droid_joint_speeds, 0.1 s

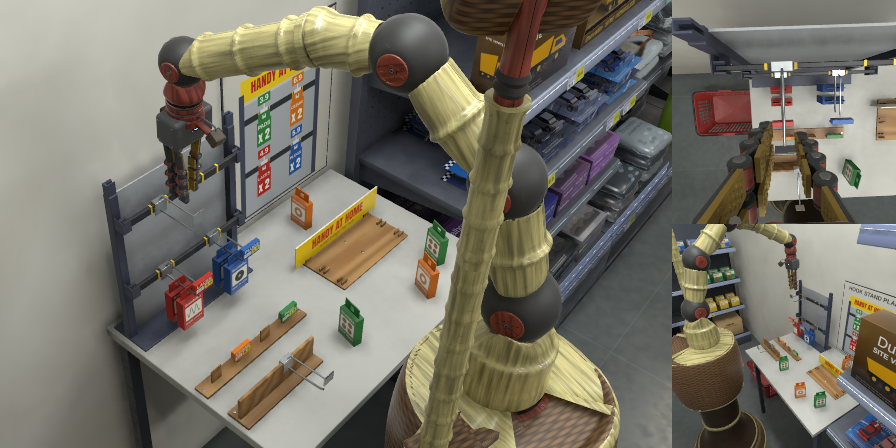R joints -29 16 23 76 -2 60 11, 612 307 438, 9 1 -100, 32 -95 2, 23. Torso joints 304. Camera -554 788 1447, 61 -44 -66, -54 -84 6

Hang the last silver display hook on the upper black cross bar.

[-0.02, -0.48, 0.25, 0.61, 0.03, -0.35, 0.02, 0.82, 0.000]
